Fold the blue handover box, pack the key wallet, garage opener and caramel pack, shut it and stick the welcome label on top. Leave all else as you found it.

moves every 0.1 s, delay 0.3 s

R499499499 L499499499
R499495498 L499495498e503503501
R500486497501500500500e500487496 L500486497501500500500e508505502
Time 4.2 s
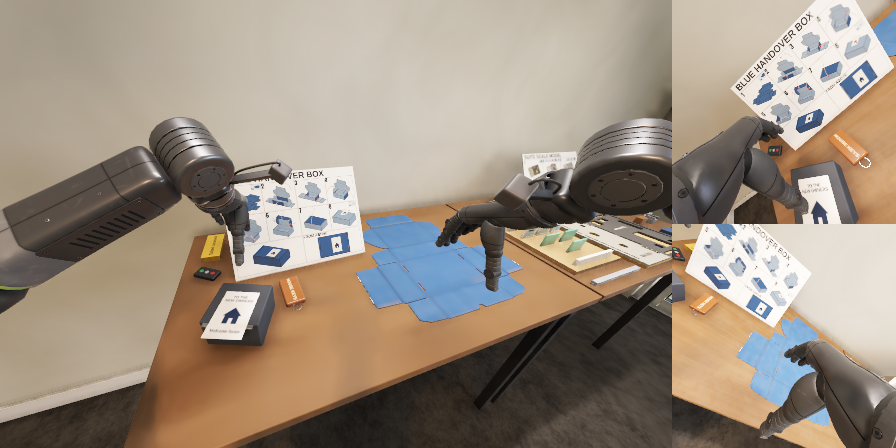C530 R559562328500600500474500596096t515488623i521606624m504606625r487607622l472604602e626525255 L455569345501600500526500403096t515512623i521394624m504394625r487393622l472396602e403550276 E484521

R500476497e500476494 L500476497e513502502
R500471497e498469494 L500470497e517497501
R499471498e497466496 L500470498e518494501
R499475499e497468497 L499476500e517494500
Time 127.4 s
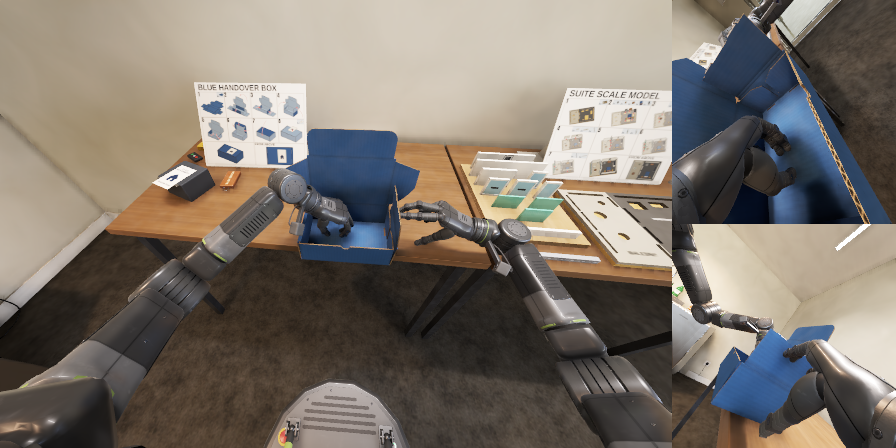C548 R548611346418553522449415514096t515488623i524605625m506605625r490540566l479539560e604610260 L498628357500599515400502491025t514473624i523434624m506433625r490459560l478460554e422600298 E504543

R475500500499499495500i501489500m500488500 Lt501500500l500500502
R483504501499499495500t500504499i501491500m500489500 Lt501498500i501499501m500501500l500500501
R486505502499499495500t500502498i501495500m500495500 Lt501495500i500500501m500502500r500499499l500499499
R487504502498498491500t500507499i500495500m500496500 Lr500499497l500500498
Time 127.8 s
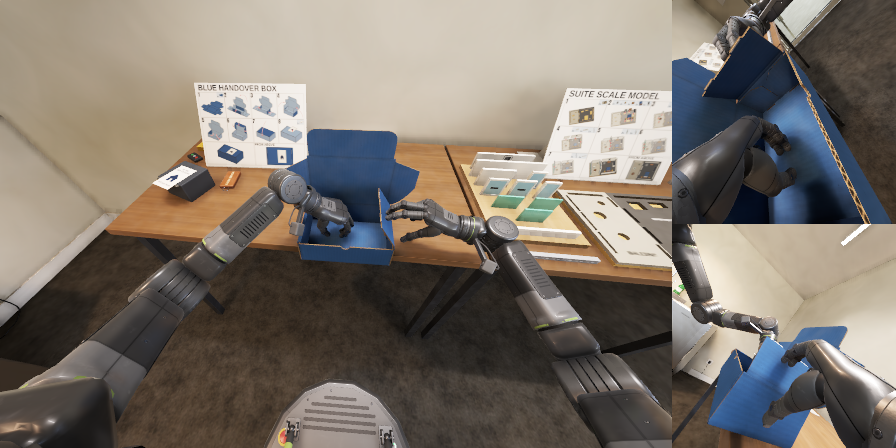C548 R537610346420556521446417514073t515503626i523590625m506592625r490540566l478539560e603610261 L498628357500599515400502491026t514473623i523434624m506432625r490459562l479461556e422600298 E504543

R489503503497497487500t500505500m500496499r500500499 Lt501496500
R491502503496497485500t501519499i499490499m500489498r500500497l501500498 Lt501498500i501499501l500499498
R491503503496497484500t501518499i500490499m500488498l501500497 Lt501499500m500499500l500499499
R491504503497497483500t500513499i500493499m500491499r500500497 Lt501500500r500500501
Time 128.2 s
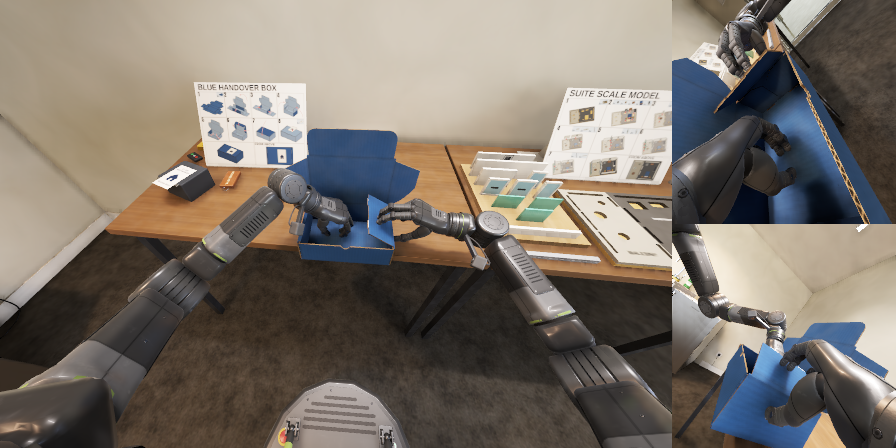C548 R533611346426565517436424514061t515508624i523584625m506584625r490540566l478539560e604608265 L498628357500599515400501491024t514473624i523433624m506434625r490459560l479460555e422600298 E504543

R490504503497497483500t500505500i500500501m500498501r500500497l500500497 Lt501500500i501498501m500498500l501501501
R491504503496497482500t500503500i500502501r500500497 Lt501500500r500501502l501501502
R492504502496498482500t499503500l500500498e502479518 Lt501500500r500501502
R494504502498499487500t499502500i500501500m500501501r500501498l500501498 Lt501501500r500500502l500500502
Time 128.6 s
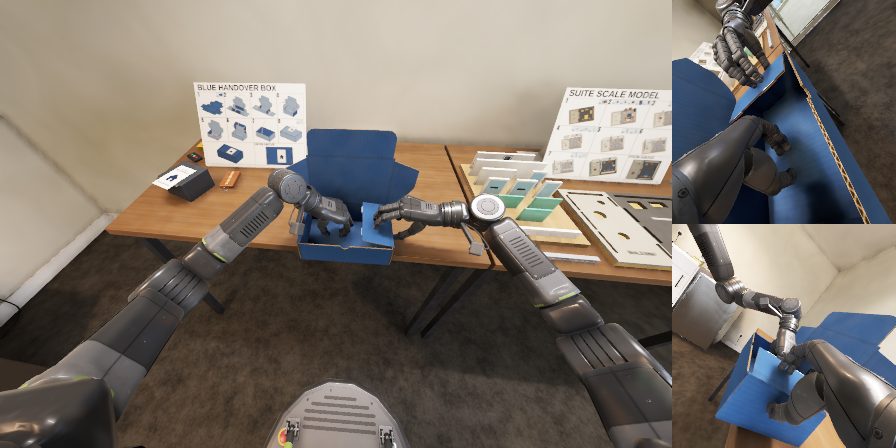C548 R531613347445583510419444515050t516511624i523577625m506575624r490540562l479539556e605601271 L498628357500599515400501491025t514474624i523434624m506432625r490459561l479460555e421600298 E504543

Rt499501500i500502500m500502500 Lr500500502l500500502
Rt498500500
Rt499499500m500502500r500500501l500500501 Lt501499500m500501500
Ri500501500r500500502l500500502 Lt501497500i500499501m500502500r500500499l500500499
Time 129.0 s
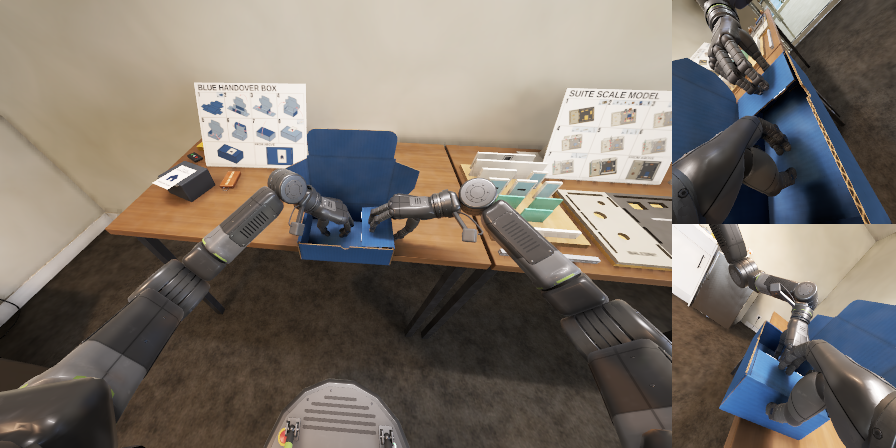C548 R530615347458590508411457515052t516511624i523578625m506577625r490541560l479540554e606595276 L498628357500599515400502491026t515473623i523434624m506432625r490459563l479460557e422600298 E504543

R497503501499499494500t500505500i500498500m500498500r500500503 Lt501496500i500500501r500500497l500500498
R496507502496498479500
R495510503495497469500l501499501 Lt501498500i501499501l500499498
R497508503496498472500 Lt501499500m500499500r500499499
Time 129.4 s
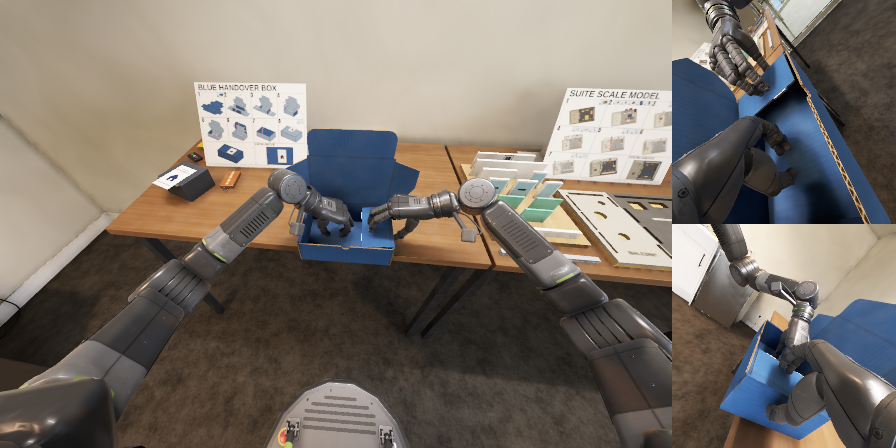C548 R530616347463593506409462515053t515510624i523579625m506578624r490541562l478540556e606594276 L498628357500599515400502491025t514473624i523434624m506433625r490459562l479460556e422600298 E504543

R499506502497499480500 Lt501500500i501498501
R500505501498499485500 Lm500498500r500500501l501501501
R501505501498499487500t500501500 Lt501501500r500501502
R501504501498499488500 Ll500501502
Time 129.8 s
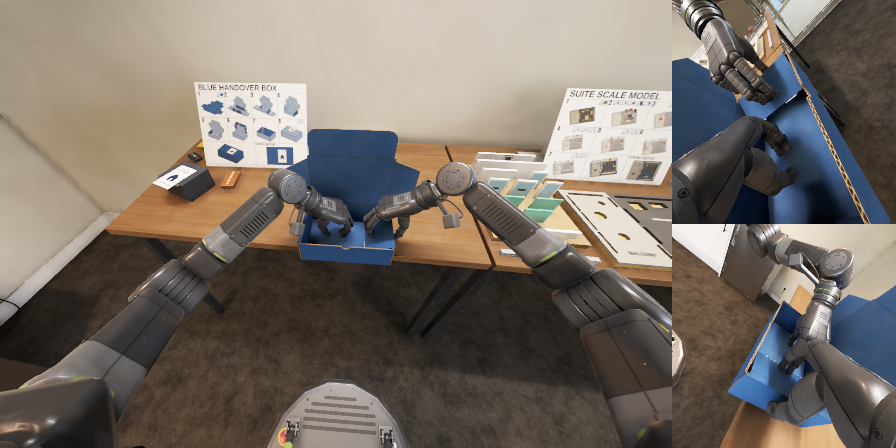C548 R531619347496600501401496513048t515514624i523578625m506576624r490541563l479539557e602586286 L498628357501599515400502491025t515473624i523433624m506433625r490459560l478459555e422600298 E504543

R502503501498499490500 Lr499500502
R502503501 Lt501500500
R503503501500499499500 Lt501498500i500499501m500501500
R504503500501499502500 Lt501497500i500500501m500502500r500500499l501499499
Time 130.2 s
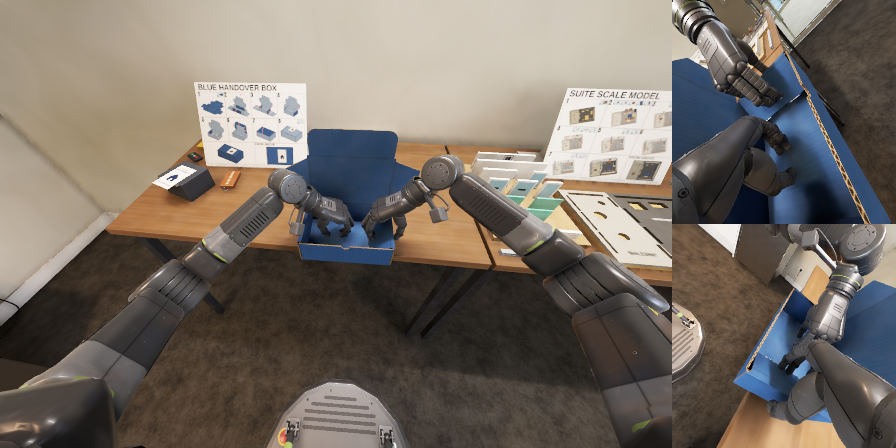C548 R532620347510599499401510512047t516515624i523578626m506576624r490541563l479539557e599582290 L498628357501599515400502491026t515473623i523434624m506431625r490460563l478461557e422600298 E504543

R504503500501499503500 Lr500499497l501499498
R504502500500499504500
R504502501500499504500 Lt501499500i501499501m500499500
R505501501500499505500 Lt501500500
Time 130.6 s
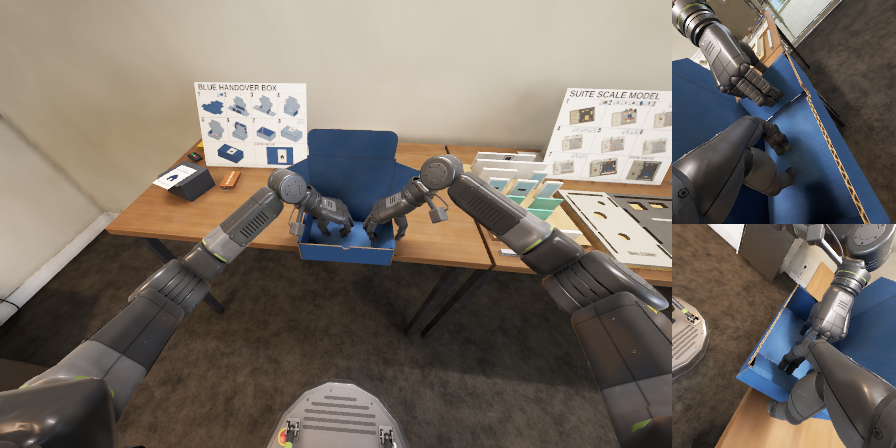C548 R533621347509600500401509510048t516515624i523578626m506577624r490541563l479539557e600583289 L498628357501599515400502491025t514473624i523433624m506433625r490459561l479460556e422600298 E504543

R505501501500498505500t500505500i500494500m500493500 Lr500500501
R505500500500498506500 Lt501501500i501498501l500501501
R505500500500498505500t500505499i500494499 Lr500501502l500501502
Rt500505499i500494499m500493499 Lm500499500
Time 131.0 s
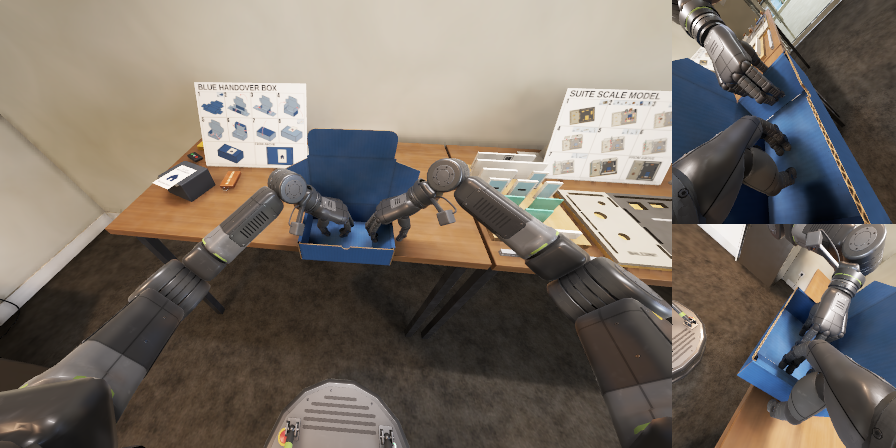C548 R534621347502600500400502509047t516516624i523578626m506578625r490541562l479539557e601585287 L498628357501599515400502491025t515473624i523433624m506432625r490459561l479460555e422600298 E504543

Rt500504499i500494499m500493499 Lt500500501i500499501
Lt501498500m500501500
Rt500503500i500495500m500494499 Lt501497500i500500501r500499499l501499499
R500500501500500500500m500494499 L500500501500500500500t501498500r500499498l500499498
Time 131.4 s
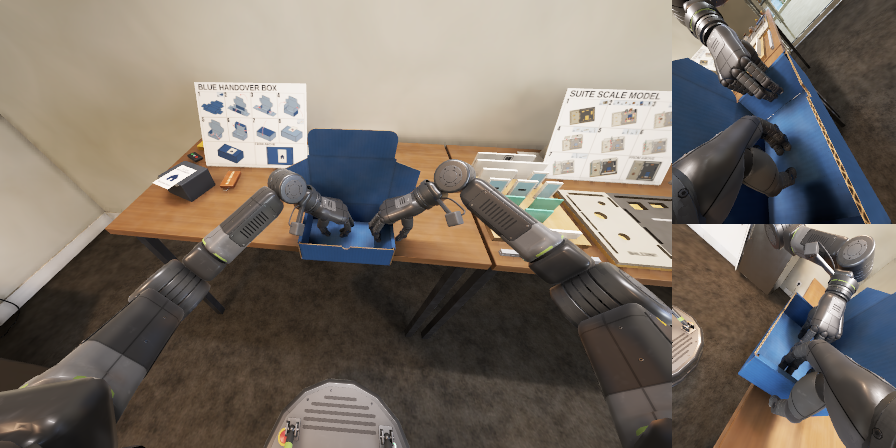C548 R535621347498600500400498507036t516522624i524573625m506573625r490541562l479539557e602585286 L498628357501599515400502491026t515473623i523433624m506431625r490460563l478461557e422600298 E504543

Rt500502500i500495500m500494499
Rt500503500i500495499m500493499
Ri500495499 Lr500500499
Rt500503500m500495499
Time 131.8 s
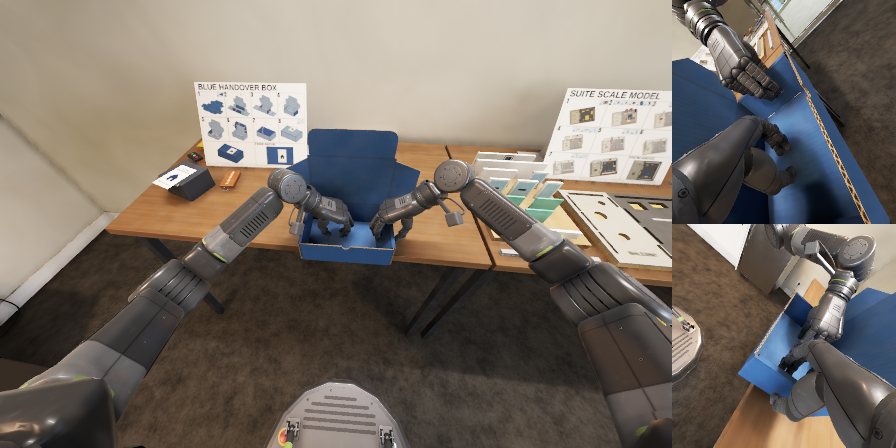C548 R535621347498600500400498506029t516525623i524569625m506568625r490541562l479539556e602585285 L498628357501599515400503492023t515471624i523433625m506433625r490459561l478460555e422600297 E504543

Rt500503500i499496500m500494499 Lt500504501i500498501m500499501r500501502l501501502
Ri499496500 Lt500505501i501497501m500498501r500500502l500500502
R499499498500501497500t500503500m500494499 Lr500500502l500500502
R495499498499503491500t500504499i500495499m499494498 Li501497500r500500502l500500502
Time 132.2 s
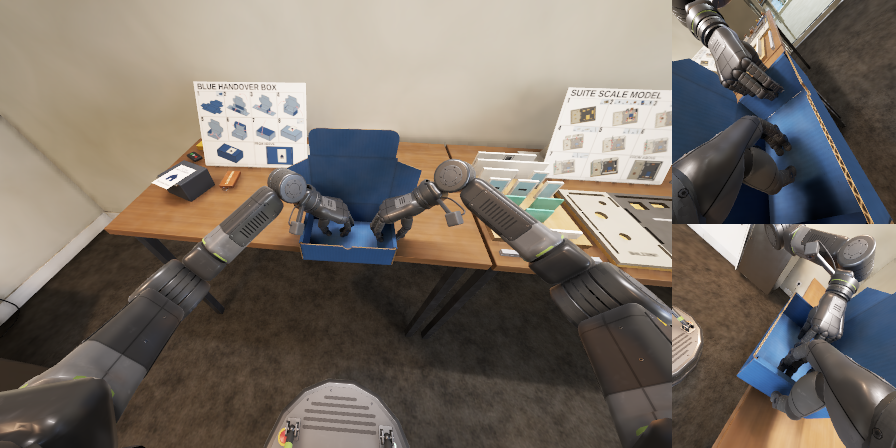C548 R535621347498600500400498507023t516528624i524566625m507566625r490541562l479539556e602585285 L498628357501599515400503492025t515472624i523433625m506432625r490459562l478460556e422600297 E504543

R493498498499504489500t500506499i500495499m499494498 Lr500500502
R495499498499502494500t500508498i500495499m500494498 Li500497500r500500502
R500499498500500501500t501511497m500495499r499500499 Lr500500502l501500501
R503500499501499505500t501514496m500495499l500501499 Li500497501
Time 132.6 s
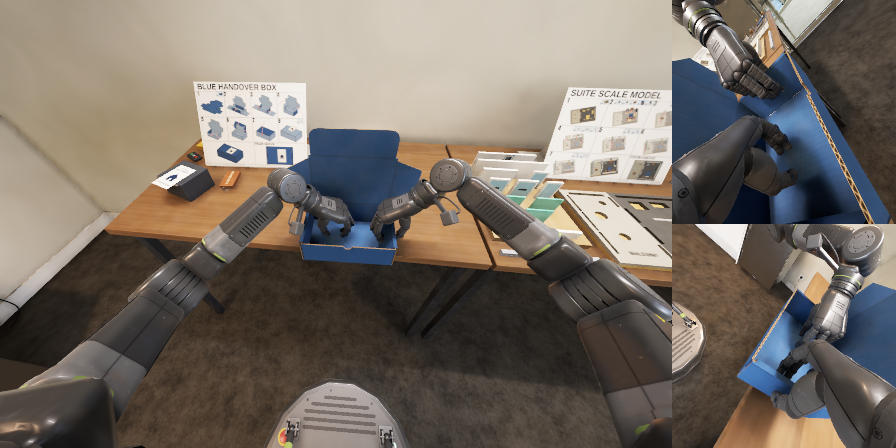C548 R534621346508600499401508510021t515527624i523562625m506562625r490541562l479539556e601584287 L498628357501599515400502491029t515475624i524432625m506431626r490459564l478460558e422600297 E504543

R504499499501498506500t501514496i499496499m500494498 Lr500501501
R505499499501498506500t501514497i499495499m500493498r500500499 Lt500501500i500497501l500501501
R505500499500498505500t501514496i499493498m499491497
Rt501514496i499492498l500500499
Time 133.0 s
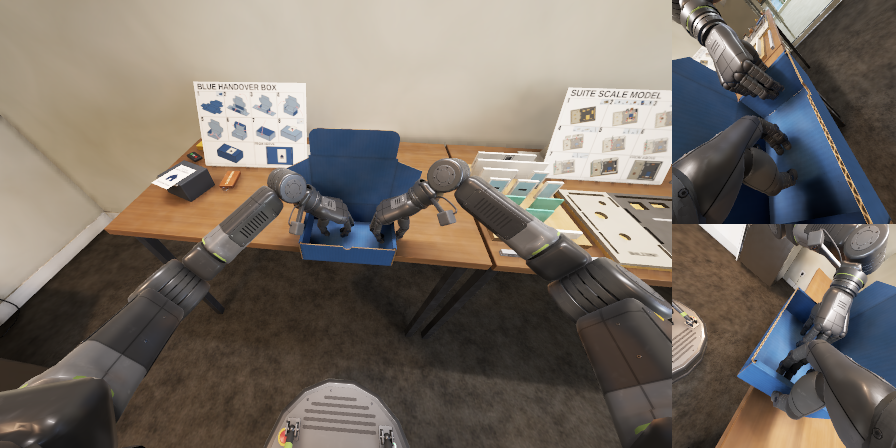C548 R535621346503600500400503509018t516529623i524563625m506562625r490541562l479540556e602584286 L498628357501599515400502491029t515475624i524431625m506431626r490459566l479460559e422600297 E504543

Rt501515495i499491497m499489495r500500499
R500500499500500500500
Rt501517495i499490497m500489495
hold
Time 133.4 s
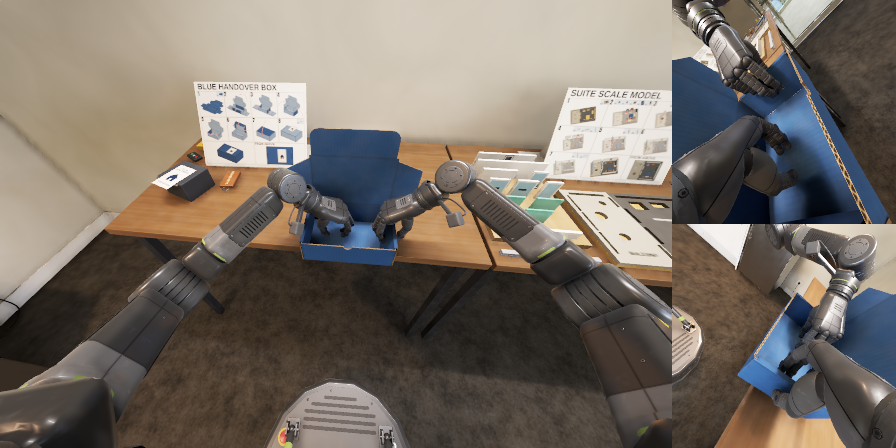C548 R535621346498600500400498507017t516531623i524563625m506562626r490541561l478540555e603585285 L498628357501599515400503492031t515476624i523430626m506431626r490460566l479461560e422600297 E504543

Rt502519494i498490497m499488495r500501499l501500499 Li501498500
Rt502520493i498489496 L499500499t500498500i501501500m500502500
L500493498t500495500i500505500m500506500
Rt502522492i499488496m500487494r500500499 L502483497
Rt502523491m500486494l500501499 L508480497500501498500t500495500i500506500m500506500
L514485496499503496500t500495500i500506500m500506500
Rt502525490i498487495r500501499 L518492496498504494500i500505500m500506500
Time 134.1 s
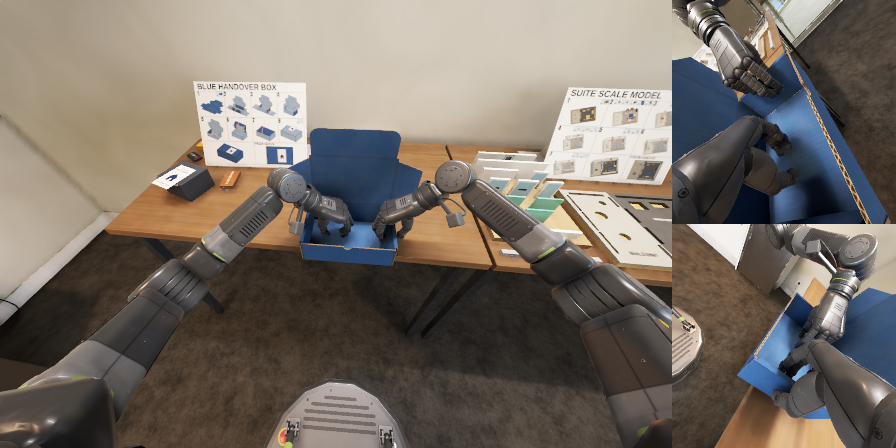C548 R535621346498600500400498507016t516531623i524562625m506562625r490542559l479540554e603585284 L499624356501599515400502491021t515472624i524435626m506436626r490460566l479461560e422599297 E504543

Rt502526490i497486495m499485493 L520496496498504493500t500496500i500506500
Rt502527489m499484493l500500499 L521499496498503493500t500495500i500505500
L520501496498503493500t500495500m500501500
Rt503529488i498485494m498483492r500500499 L514506497498503495500t501490497i499506498m500506498r500500499l500500499
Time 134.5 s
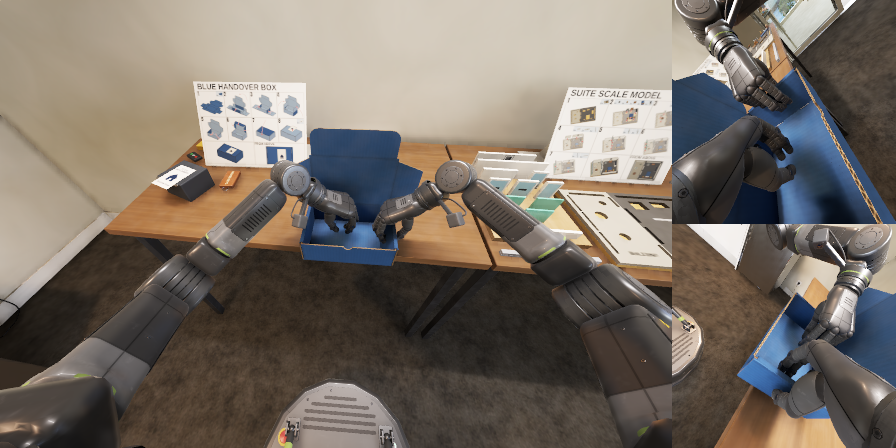C548 R535621346498600500400498507016t516531623i524562625m507562625r490542558l478541553e603585284 L505622355509599513401509496011t515468624i524440626m506442626r490460566l479461560e426599299 E504543

L506513498t500498500i500501500m500501500r500499500l501500500
Rt503531486i498484494m498482491r500500499 L501516499i500499500
L499515500r500500501
Rt504533485i497483494m498482491r500501499l500501499 L500510500
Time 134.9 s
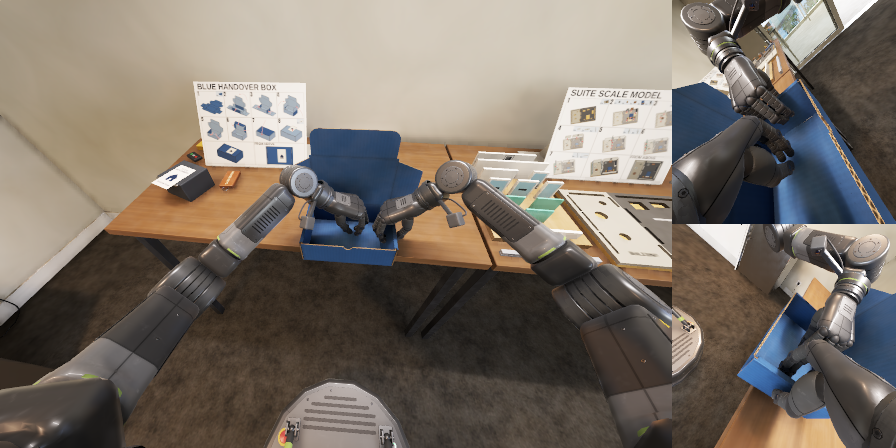C548 R535621346498600500400498507015t516531623i524561625m507561625r490542558l478541552e603585284 L511625354515598509401516499000t516460624i524445625m506446625r490460566l479461559e430601298 E504543

hold
Rt504533484i497484493
R499499500 Lt500501500
L499504499
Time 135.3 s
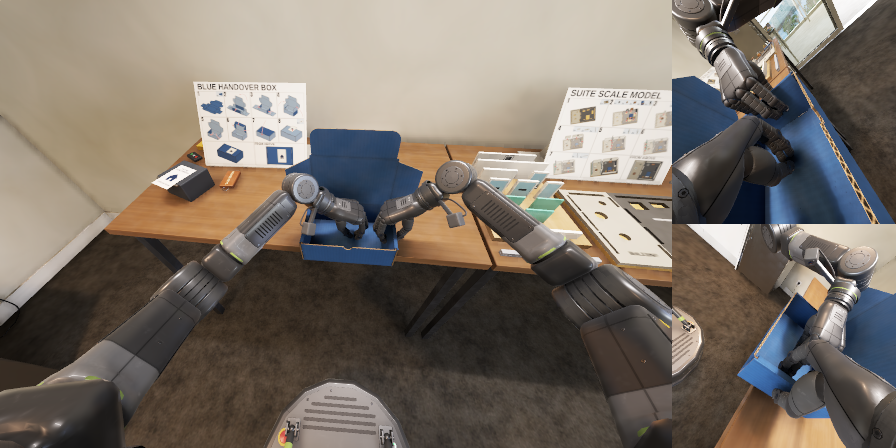C548 R536621346498600500400498507010t515532623i523558624m505558624r490543557l478542551e603586285 L512628354516598510401516499003t515462624i524444625m506444626r490460567l479461560e430603298 E504543

Rt505532485i498489496r500499499
hold
R499497500500501503500
R500495500500501505500t504532484m501489494
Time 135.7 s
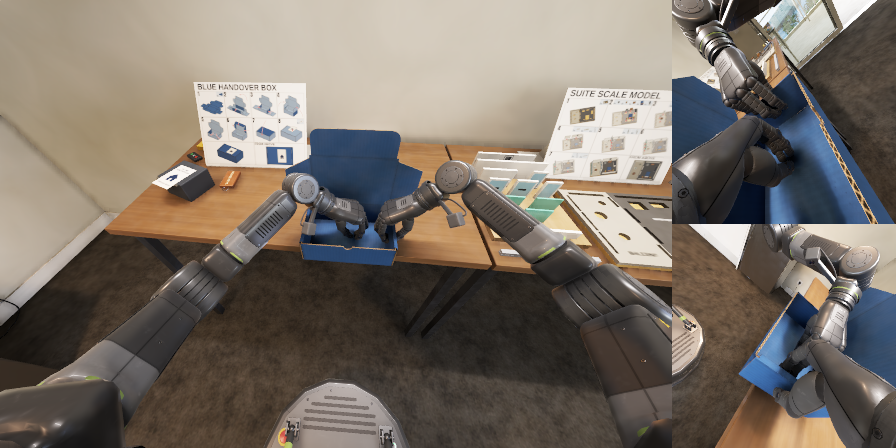C548 R536621346499600500400499507007t515534623i523556623m505555623r490544556l478542551e603585285 L511628354515598510401516499003t515462624i524444625m506444626r490460567l479461560e430602298 E504543

R501493500501501507500
R501491500501501508500
R501489499501501509500t504535483i498486495m498486494 Lt500502501
R501488499500501509500
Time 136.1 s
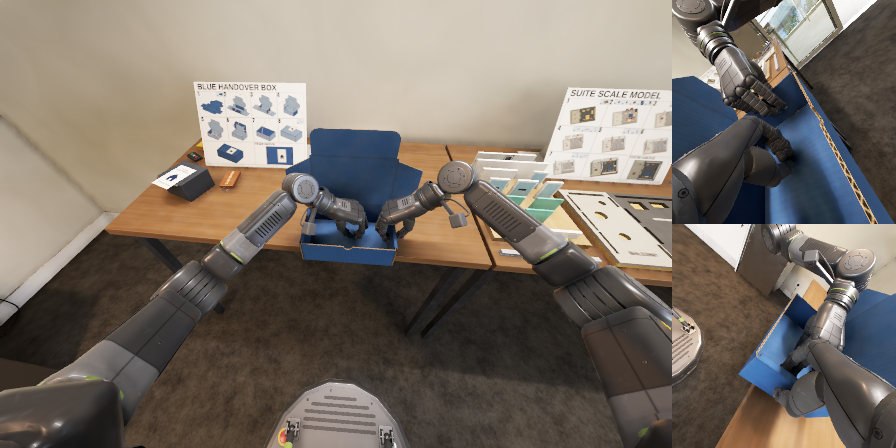C548 R536621346493600501400493507005t516534622i522555624m507554623r490544556l478542551e604586283 L512628354516598510401516499003t515462624i524444625m506444626r490460567l479461560e430602297 E504543

R501489499500500509500t505536482m499486493
R501490500500500508500t505536482i497486494m503485492 Lt500504501
R500490500500500507500
R500490500500501506500 Lt500506502
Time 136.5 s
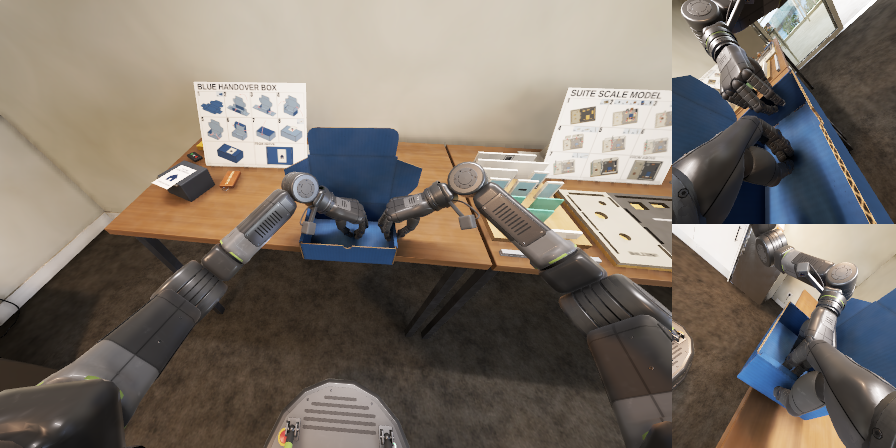C548 R536618346482598501402482506003t515535623i523554624m501553624r490543556l478542551e605588281 L512627355516598510401516499001t515460624i524444625m506444626r490460567l479461560e430602298 E504543

R500488500500501505500
R500489500
R500491500500500502500i499484492m501483490 Lt500507502
Lt500508502
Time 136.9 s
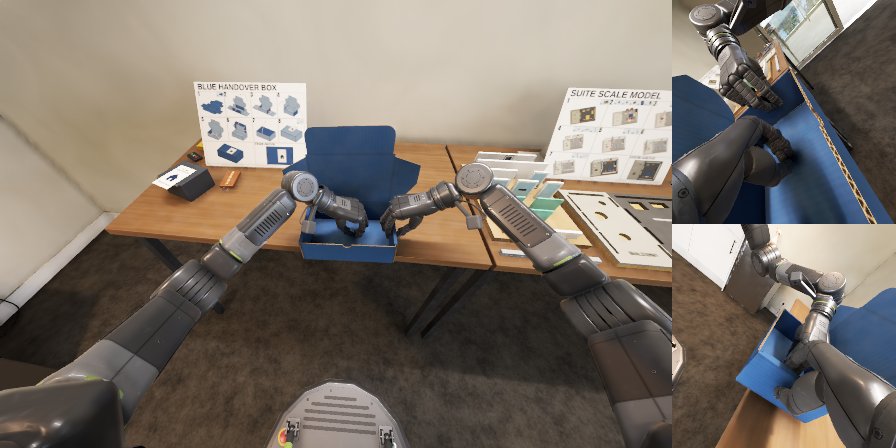C548 R536616346476597502403475507004t515536623i521555625m504554625r490543556l478542551e606589280 L512626355516598510401516499001t515460624i524444625m506444626r490460567l479461560e430602298 E504543

hold
Lt500509503
hold
Lt500510503
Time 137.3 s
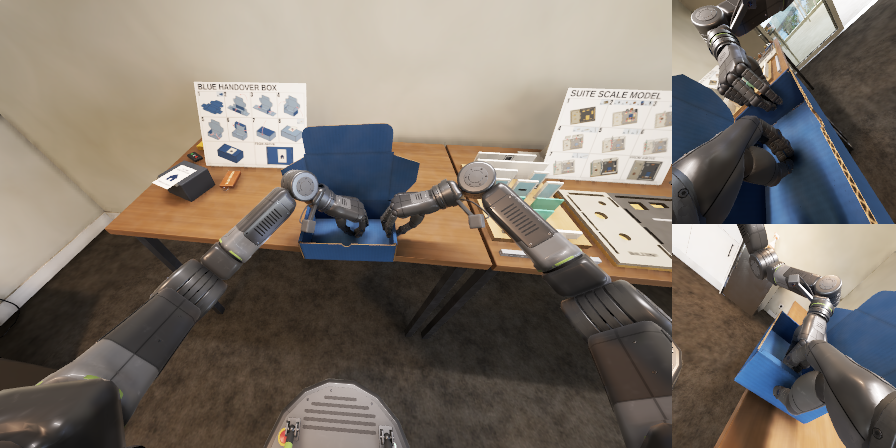C548 R536615346475597502403475507003t516536623i525554625m506554626r490543556l478542551e606589280 L512625355516598510401516499001t515460624i524444625m506444626r490460567l479461560e430602298 E504543

hold
R501497498
R501501498500500499500 Lt500511502
R500506498499500497500
R500508498499500496500 Lt500511502
R500509499499500495500 Lt500511502
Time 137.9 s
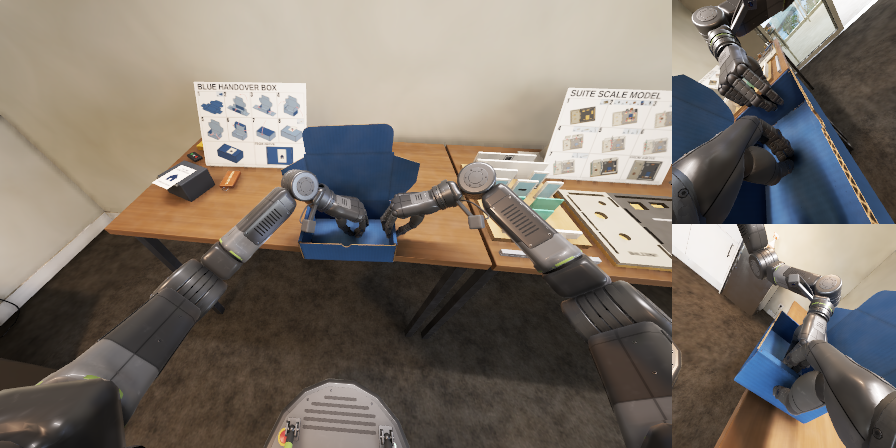C548 R537616346475597502403475507003t516536623i525555625m506554626r490543555l478542551e606589279 L512626355516598510401516499002t515461624i524444625m506444626r490460567l479461560e430602298 E504543

R499509499499500493500
R499509499499500492500
R499509499499500493500
R499512499499500495500
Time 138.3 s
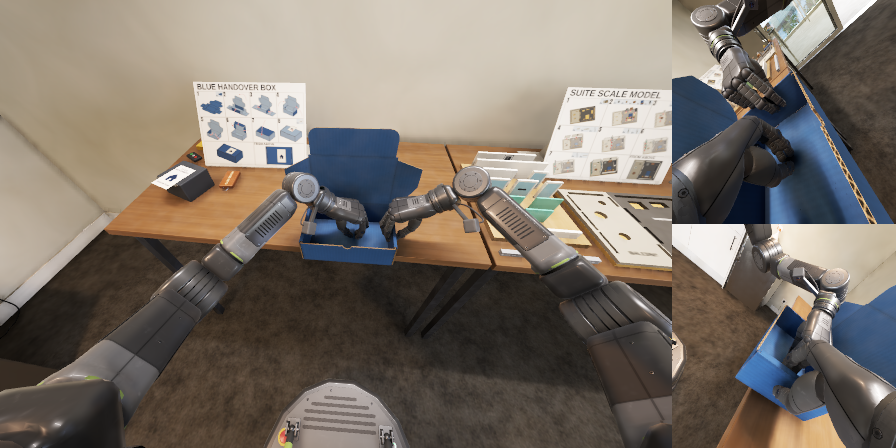C548 R536620346481598502402481507003t517536623i525554625m506554625r490543555l478542551e605590280 L512628354516598510401516499005t515464624i524444625m506444626r490460567l479461560e430602297 E504543

R500515499499500496500t502534482m498484490
R500516499498500497500 Lt502508502
Rt503534483m498483490
R500516498498500498500 Lt502507502
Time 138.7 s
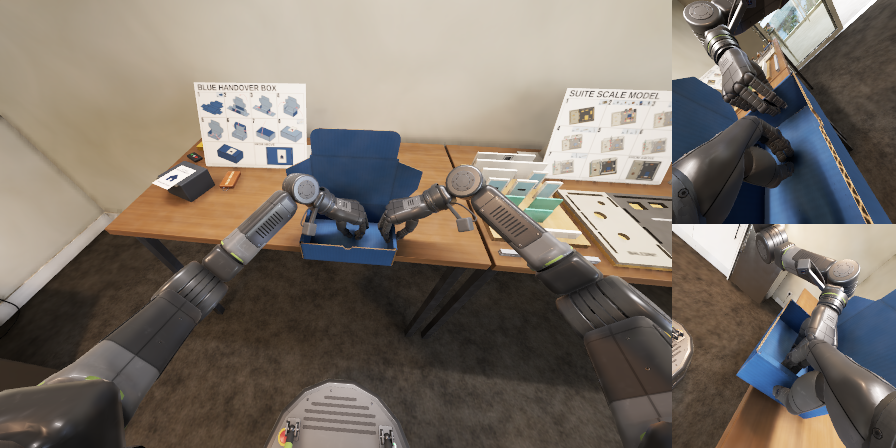C548 R536621347487599502401487507003t517536623i525554624m507554625r490543555l478542551e604589282 L512628355516598510401516499005t514464624i524444625m506444626r490460567l479461560e430603298 E504543

hold
Lt503506502
Rt503531486i495486494m499485492
R500518499498500498500t502525489i496489495m499488493e499503499
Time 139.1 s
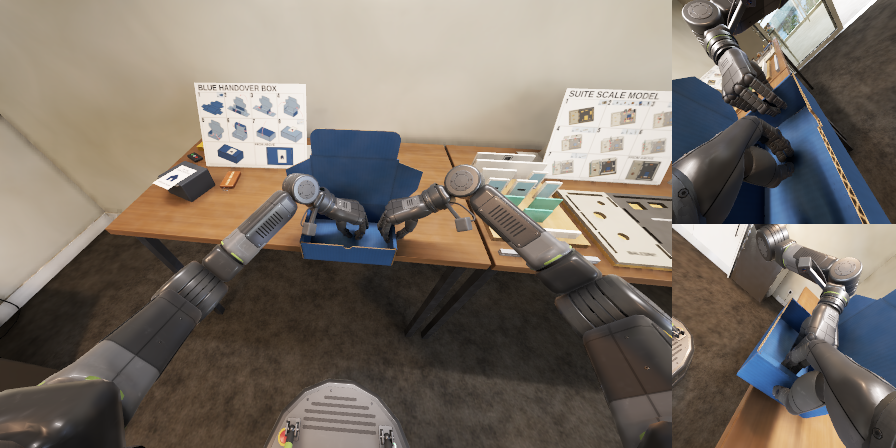C548 R536621347488599503401488507003t517536623i525554624m506554625r490543555l478542551e604588282 L512628355516598510401516499005t514464625i524444625m506444626r490460567l479461560e430603298 E504543

R500520499498500497500t501521492i497491497m499490495e498503500 Lt503506502
R500522499498500496500t501518494i499492497m500491496e497504500
R500524499498500496500t500515495i499493498m501492497e497506500
R500524499497500496500t500513496i499494498m501493497e497506500 Lt504506501
R500523499497500496500t500513496i499495498m500494497e496505500
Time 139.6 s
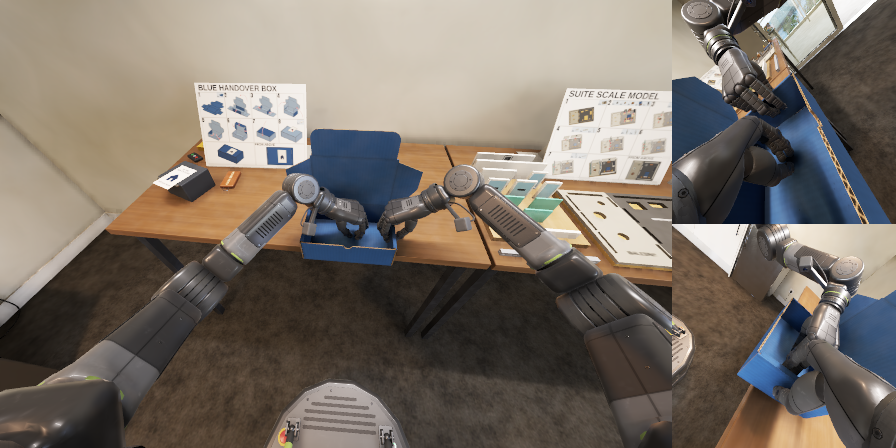C548 R536621347490599503401490507004t516535623i523554625m505554624r490543554l478542551e604588283 L512628355516598510401516499005t514464625i524444625m506444626r490460567l479461560e430603299 E504543

R500518499497500496500t500512496e497503500
R501512499496500496500i499496498m499495498e497501501 Lt504505501
R501505499496500496500t500511497e498499503 Lt504505501
R500500499497500497500e498498503
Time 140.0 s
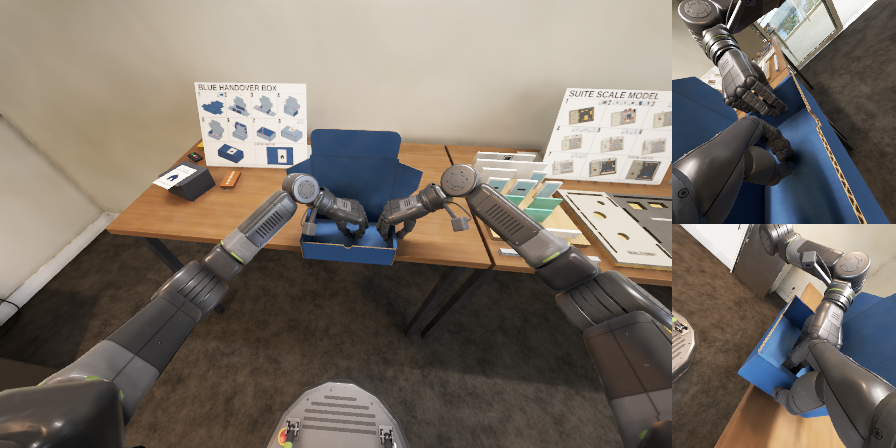C548 R536622347494600503400493507004t517534624i523554625m507553624r490543553l478542551e604587284 L512628355516598510401516499005t514463625i524444625m506444626r490460567l479461560e430603299 E504543

R500500499i499496499
hold
Rt500511497m500495498
Rt500510497
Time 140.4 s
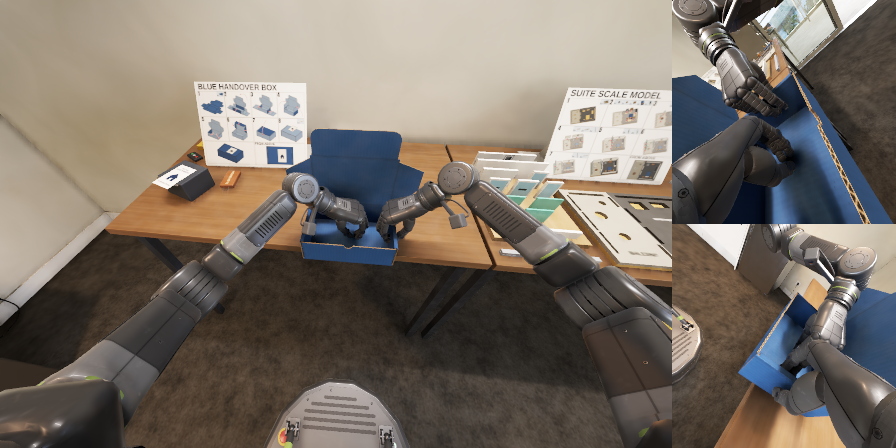C548 R537621346498600500400498507005t516534624i523554625m506554624r490543555l478542551e603586284 L512627354516598510401516499004t516463624i524444625m506444626r490460567l479461560e430602298 E504543

Lt501505501
R500501499500500499500 L498489498500500501500
R500502499 L496466498500500503500
L495443499500500504500t499500500
R500500499 L494436499500500504500t498496499
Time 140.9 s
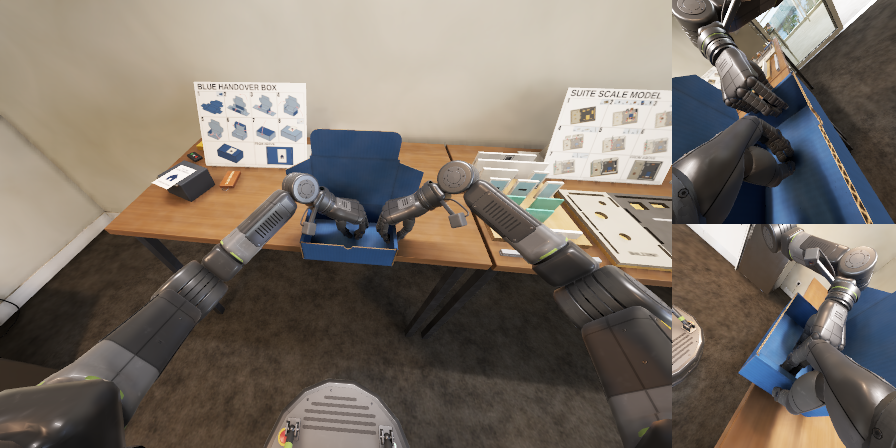C548 R537621346498600500400498507005t516534624i523555625m507554624r490543555l478542551e603586284 L511627354515598510401515499007t517466625i524444625m506444626r490460567l479461560e430602298 E504543

L481446497499497504500
L462464494498491503500t499497499
R492500503 L444480491497485501500
R479500509500501499500 L435491489497482500500
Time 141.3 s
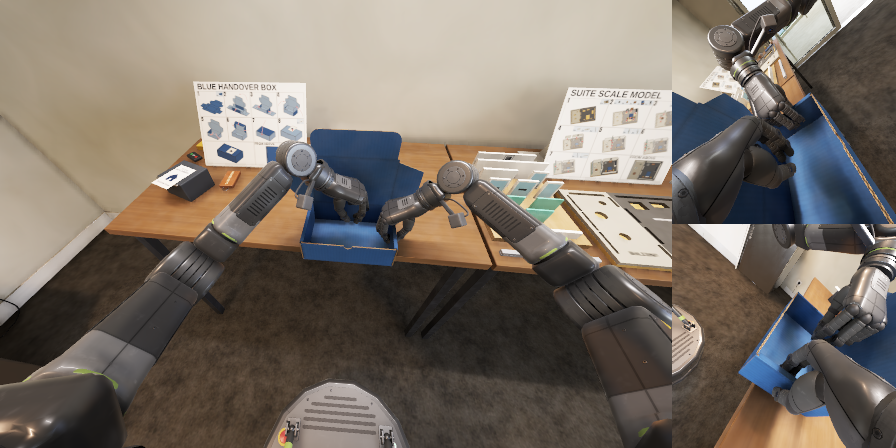C548 R536621346498600500400498507005t516534624i523555625m507554625r490543555l478542551e603586284 L506603353509599510400509496005t515464625i524444625m506444626r490460567l479461560e428592304 E504543

R469501515 L432497489497481500500
R466501517500501500500 L432498490497481501500
R466501517500502500500 L433498490497481501500
R466500517 L433498489497482501500
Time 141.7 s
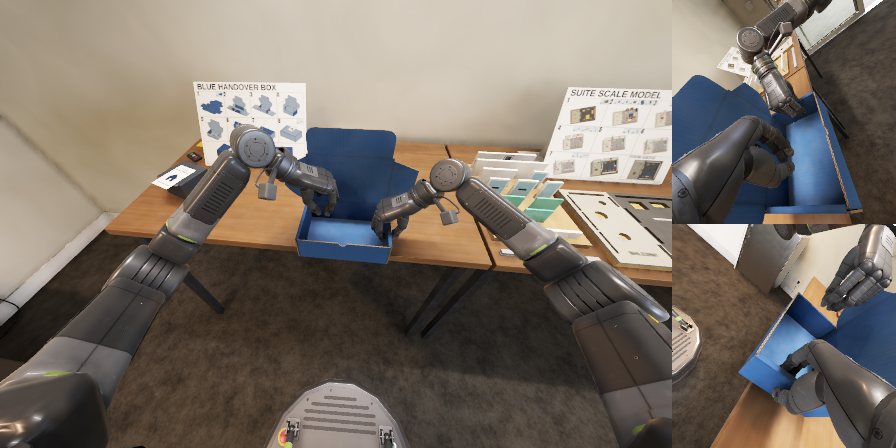C548 R530621349499600500400499508005t516534624i523554625m507553624r490543555l478542551e598586288 L484599350507599508404509475004t515463624i524444625m506444626r490460567l479461560e410592297 E504543

R466500517 L434498489497482500500
R467501517500501500500e469494515 L434498489497482500500
R467501517e467493514 L433498489497481501500
R467501517501501500500e466493513 L433498489496481501500
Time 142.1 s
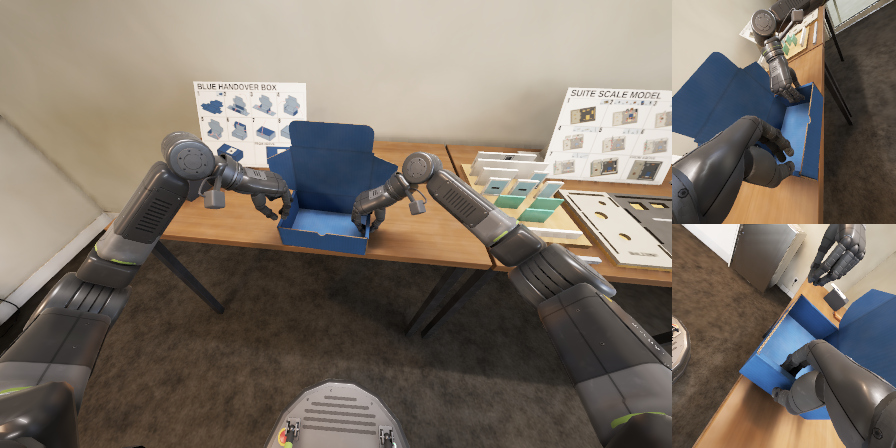C548 R517621357499600500400499509005t517533624i523554625m506553624r490543555l478542551e586585295 L457599346504600506413507451004t515463624i524444625m506444626r490460567l479461560e391591282 E504543

R467501517501501500500e464493511 L434498490497481501500
R468501517e462492510 L434498490497481501500
R476500512500501500500i500497499m499497499e470493507 L450497492498486501500
R489501505e486497503 L476498495
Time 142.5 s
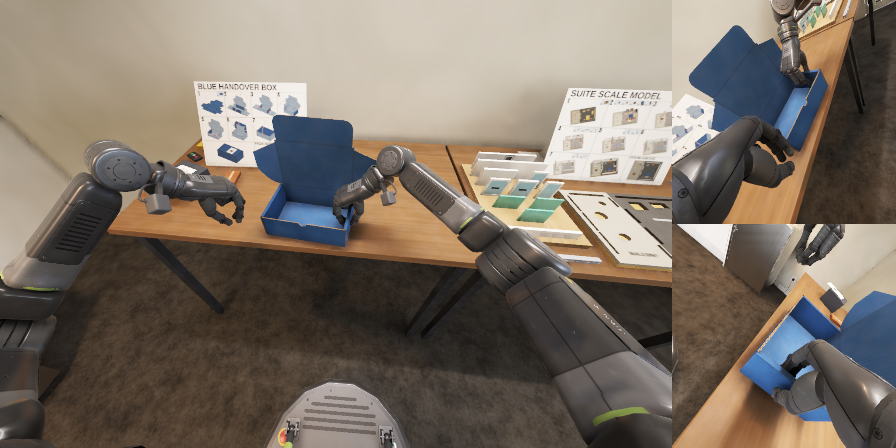C548 R504622364499600500401499511005t517533624i523554625m506552624r490543555l478542551e572581301 L430598342503600503429504430004t515463624i524444625m506444626r490460567l479461560e376585266 E504543

Re497500500
hold
L502498500
R502504500t499507498i499497499m500498499
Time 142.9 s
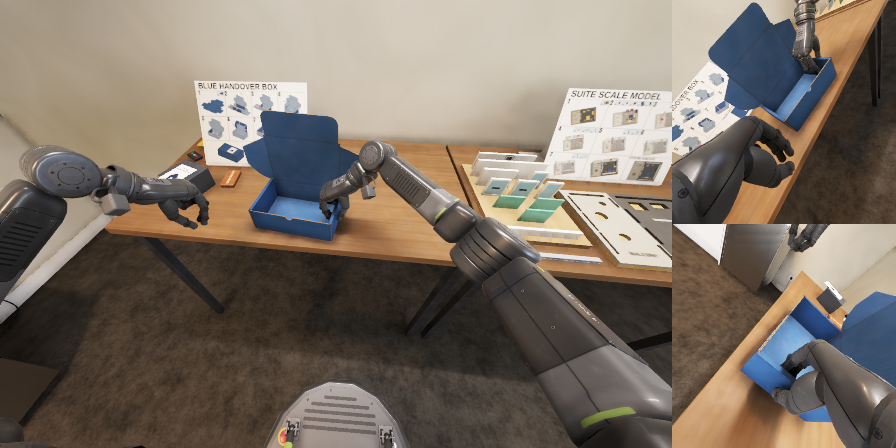C548 R498621367499600499401499512005t517533624i524554625m506553624r490543555l478542551e565579304 L417598340502600501438502421004t515463624i524444625m506444626r490460567l479461560e371580257 E504543

Rt500502500i500499500m500499500
Rt500499500i500501500m500501500
Rt500499500i500501500m500501500
R502502499t500498500i500502500m500502500
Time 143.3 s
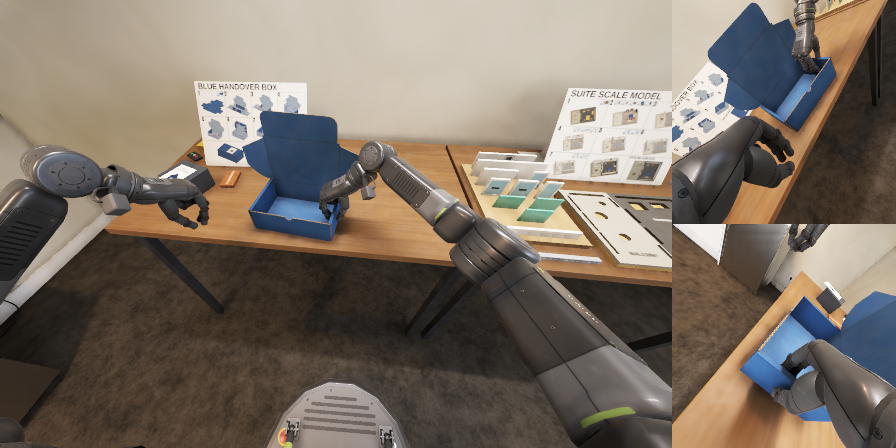C548 R498622367499600500401499512006t517533624i524555625m506553624r490543555l478542551e564579304 L417598340502600501438502421004t515463624i524444625m506444626r490460567l479461560e371580258 E504543

Rt500498500i500503500m500503500
Rt499494500i500509500m500509500r500499502l500499501
Rt499491500i500512500m500513501r500498505l501498503
Rt499494500m500512501r500498510l501498506
